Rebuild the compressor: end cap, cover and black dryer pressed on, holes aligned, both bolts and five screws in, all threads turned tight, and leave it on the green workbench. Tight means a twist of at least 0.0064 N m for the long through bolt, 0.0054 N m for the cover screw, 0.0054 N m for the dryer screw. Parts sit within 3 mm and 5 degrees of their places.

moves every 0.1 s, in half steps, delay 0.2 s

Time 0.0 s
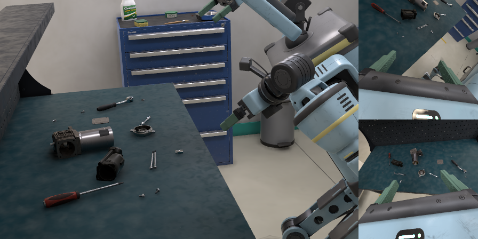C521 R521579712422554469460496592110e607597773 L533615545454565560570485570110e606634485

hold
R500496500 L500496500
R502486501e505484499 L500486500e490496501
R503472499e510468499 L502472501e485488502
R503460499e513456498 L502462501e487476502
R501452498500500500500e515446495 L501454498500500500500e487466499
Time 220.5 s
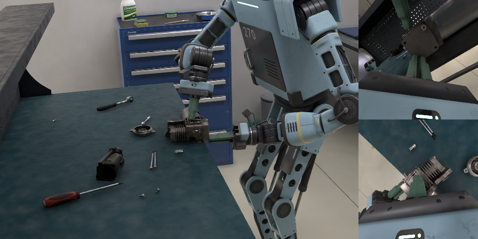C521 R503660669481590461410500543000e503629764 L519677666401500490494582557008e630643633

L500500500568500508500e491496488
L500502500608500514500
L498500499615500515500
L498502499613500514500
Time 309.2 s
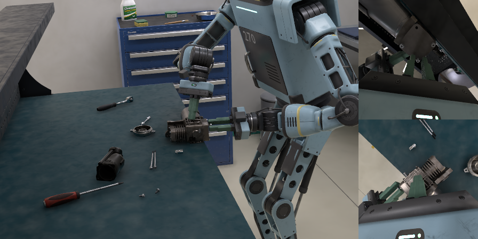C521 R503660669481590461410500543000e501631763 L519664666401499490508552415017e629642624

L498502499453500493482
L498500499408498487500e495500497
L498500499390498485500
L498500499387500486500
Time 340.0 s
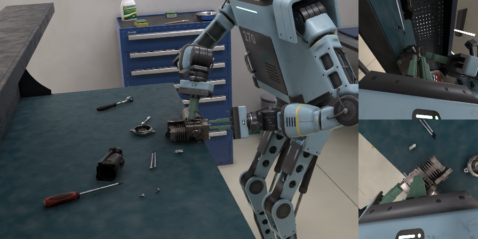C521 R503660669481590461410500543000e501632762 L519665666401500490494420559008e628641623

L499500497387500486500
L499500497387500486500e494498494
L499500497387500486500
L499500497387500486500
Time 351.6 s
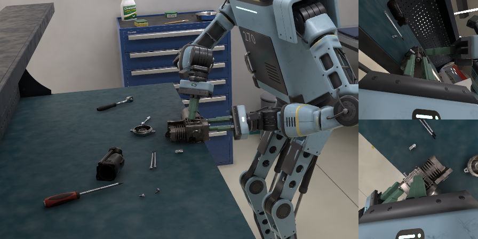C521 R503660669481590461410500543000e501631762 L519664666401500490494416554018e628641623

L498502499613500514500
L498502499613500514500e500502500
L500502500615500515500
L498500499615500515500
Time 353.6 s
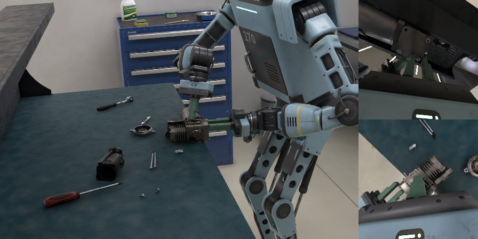C521 R503660669481590461410500543000e501631762 L519664666401500489511499401018e630642624

L498502499385500485500
L498500496387500486500
L498500496388500484500e494498494
L498500496386500483500
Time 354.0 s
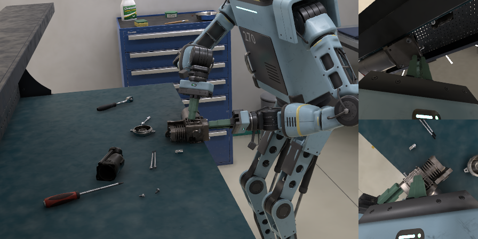C521 R503660669481590461410500543000e501632762 L519664666401500489507423437009e629642624

L498500496385500485500
L498500496387500486500
L498500496387500486500
L498500496385500485500e492498493
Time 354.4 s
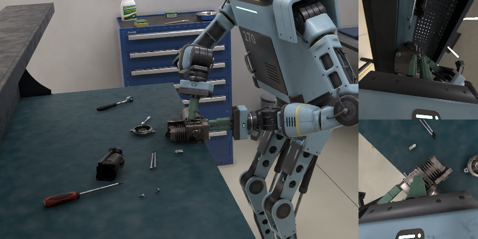C521 R503660669481590461410500543000e501632762 L519664666401501489497402518009e628641623

L498500496385500485500
L499500497387500486500
L499500497387500486500
L499500497385500485500e493498496
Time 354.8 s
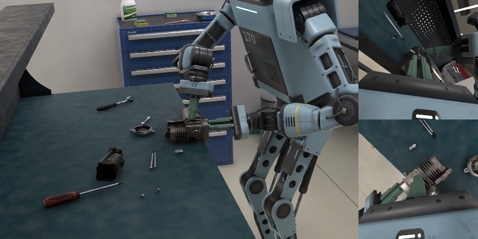C521 R503660669481590461410500543000e501632762 L519665666401501490491441581009e627641622

L499500497385500485500
L499500497387500486500
L499500497387500486500
L498500499387500486500
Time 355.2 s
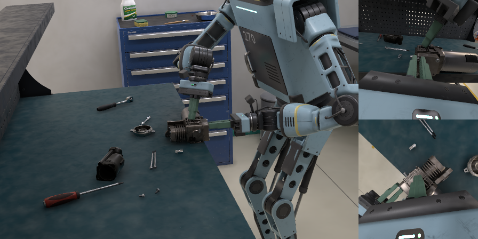C521 R503660669481590461410500543000e501631762 L519665666401501489490535593009e626641621

L498500499396500487510e492498493
L498500499473500495509
L498500499563500507500
L500502500606500514500
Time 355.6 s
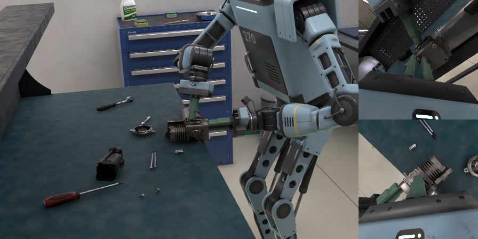C521 R503660669481590461410500543000e501631762 L519664666401500489494584553018e626641621

L500502500613500514500
L499502497613500514500e500500500
L499502497615500515500
L499502497615500515500
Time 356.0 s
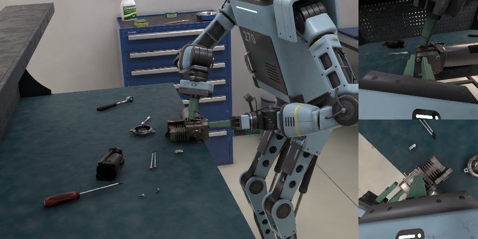C521 R503660669481590461410500543000e501631762 L519664666401501489490512599018e627641621

L498500499615498515500
L498502499615498515500e501502503
L498502499615500515500
L499500497613500514500
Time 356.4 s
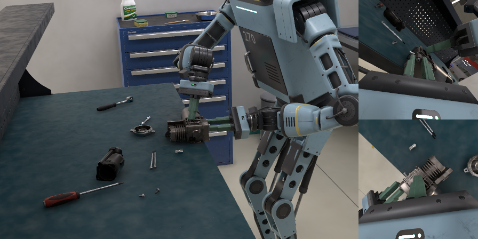C521 R503660669481590461410500543000e501631762 L519664666401500489492431572018e627641622

L501502498613500514500
L498500499615500515500e501502503
L498502499615500515500
L499502497613498514500
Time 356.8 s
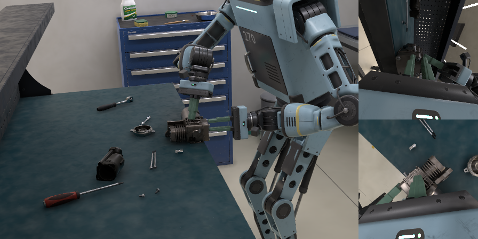C521 R503660669481590461410500543000e501631762 L519664666401501489499400505018e628641623

L499502497613498514500e501500503
L498500499615500515500
L498500499614500517500
L500502500615500515500
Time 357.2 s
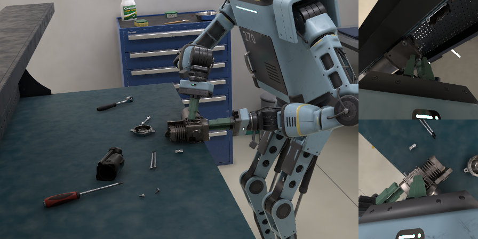C521 R503660669481590461410500543000e501631763 L519664666401501489508440420018e629641623

L498502499615500515500e501500498
L498500499613500514500
L499500497608500514500
L499500497571500510500
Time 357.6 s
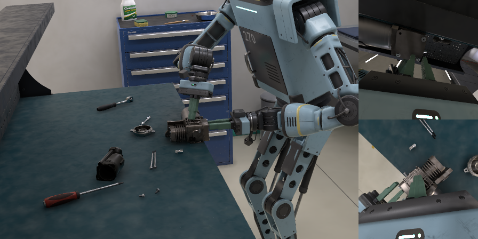C521 R503660669481590461410500543000e501631763 L519664666401500489511512401018e629642624

L498502499526500504500
L498502499
hold
L499500497494500499482
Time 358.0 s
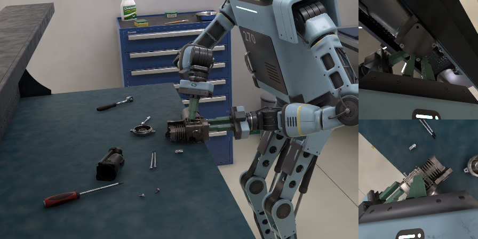C521 R503660669481590461410500543000e501631763 L519664666401500489509552415018e630642625

L499502497456500495500
L498502499413500490500e494500494
L498502499392500486500
L499502497385500485500
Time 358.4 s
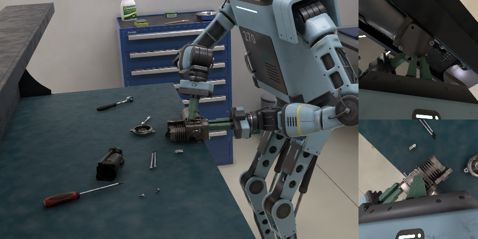C521 R503660669481590461410500543000e501631762 L519664666401500489510521403008e629642624

L499502497385500485500
L499502497388498484500
L499502497388498484500e495500497
R499524502 L499502497385498485500
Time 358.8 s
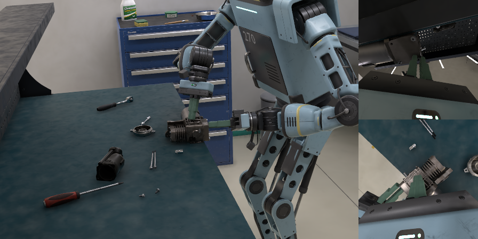C521 R503660669481590461410500543000e501632762 L519664666401500490508439421008e629642624

L499502497385500485500
L500502496385500485500
L500502496387498486500
L500500496387498486500e495498497
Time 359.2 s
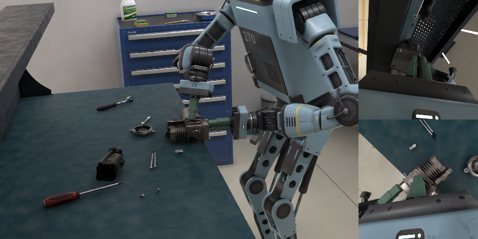C521 R503660669481590461410500543000e501632763 L519664666401500490502401486008e628642623

L500500496385498485500
L500500496385498485500
L500500496387498486500
L499500497387500486500e496498495
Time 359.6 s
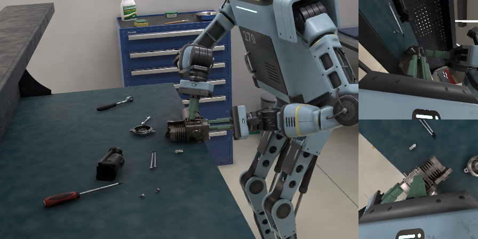C521 R503660669481590461410500543000e501631763 L519665666401500490492433574008e628641623

L499500497387500486500
L499498497387498486500
L499498497385498485500
R500522500 L499498497385500485500e495498492
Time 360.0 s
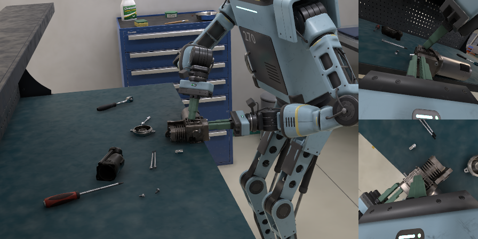C521 R503660669481590461410500543000e501631763 L519665666401500489489513599008e627641622

L499498497387500486500
L500500500398500488510
R499522502503500499500 L500500500473500498509
L500500500562500509500
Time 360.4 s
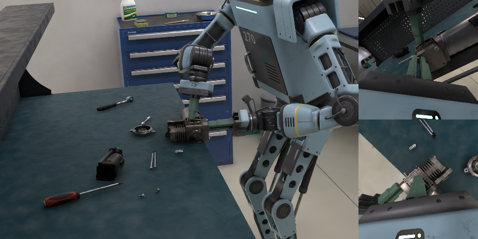C521 R503660669481590461410500543000e501632763 L519665666401500489493578563008e627641621

L500500500604500513500e500500500
L500500500612500516500
L499502497615500515500
L499502497615500515500
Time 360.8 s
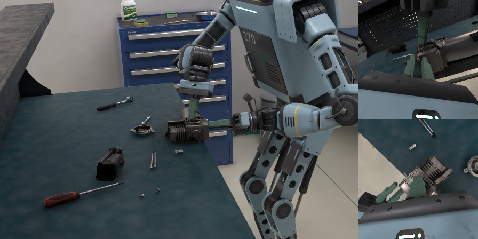C521 R503660669481590461410500543000e501632763 L519664666401500489490543590017e627641622

R500524500 L498502499615500515500e500500500
L498502499615500515500
L498500499613500514500
L498502499613500514500
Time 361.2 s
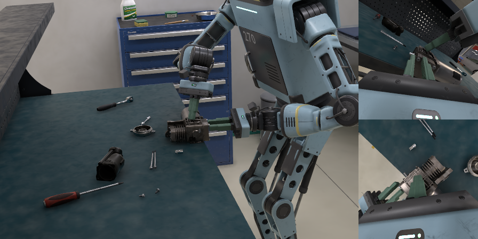C521 R503660669481590461410500543000e501632763 L519664666401500489490458590017e628641622

L499502497615500515500e500500500
L499502497615500515500
L499500497613500514500
L498500499613500514500
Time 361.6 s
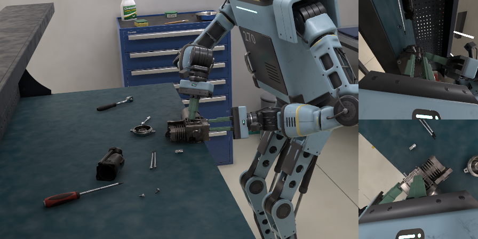C521 R503660669481590461410500543000e501632763 L519664666401500489498401516017e628641623

R499522502 L498502499615500515500e499500502
L498502499615500515500
L498500499615500515500
L500502500615500515500e502502501
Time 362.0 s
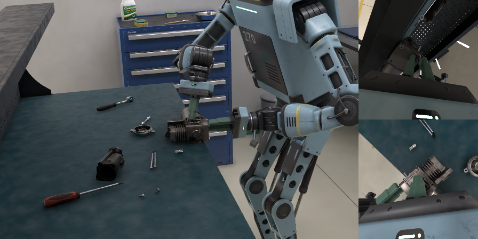C521 R503660669481590461410500543000e501631763 L519664666401500489507424435017e629642624

L498500499613500514500
L498500499613500514500
L498500499615500515500e502500501
L499502497607500515500
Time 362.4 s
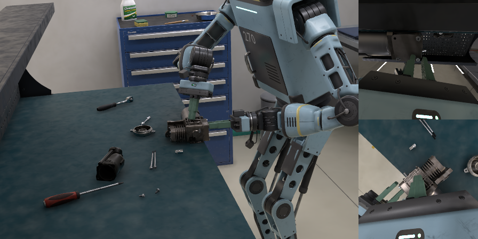C521 R503660669481590461410500543000e501632763 L519664666401500489511501401017e630642624

L499502497569500509500
L500502500527500502500
hold
hold
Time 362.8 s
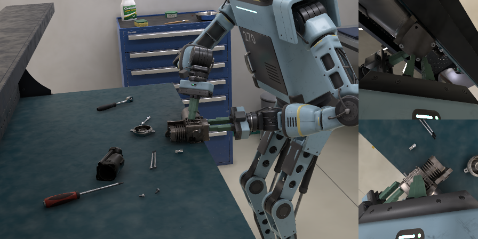C521 R503660669481590461410500543000e501632763 L519664666401500489509552415017e630642624

L498502499452500495482
L498502499404500489500
L498500499387500486500e494498494
L498500499387500486500
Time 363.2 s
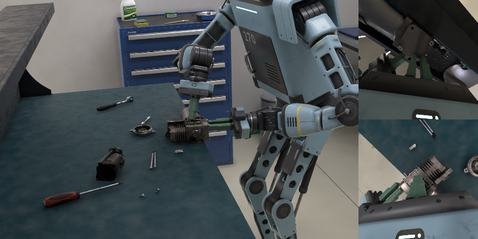C521 R503660669481590461410500543000e501632763 L519664666401500489510519402009e630642625

L498500499387500486500
L497500498385498485500
L497500498385498485500
L497500498387498486500e493500496
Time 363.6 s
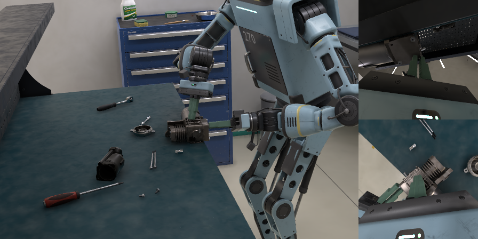C521 R503660669481590461410500543000e501632763 L519664666401499490508437423007e629642624

L497500498387498486500
L497500498385500485500
L497500498385500485500
L497500498387498486500
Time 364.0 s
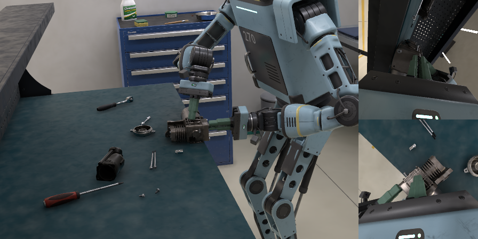C521 R503660669481590461410500543000e501632763 L519665666401500490501400499007e629642623

L497500498387498486500e495500497
L497500498387498486500
L497500498387500486500
L497500498385500485500
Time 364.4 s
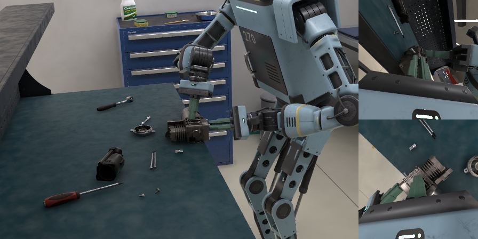C521 R503660669481590461410500543000e501631763 L519664666401499489492434575007e628641623

L497500498385498485500e495500497
L497500498387498486500
L497500498387500486500
L497500498394500486500
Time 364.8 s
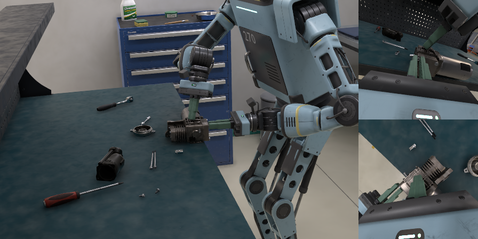C521 R503660669481590461410500543000e501631763 L519664666401500489489505599007e628641623

L497502498433500491500
L497502498476500497500
hold
hold
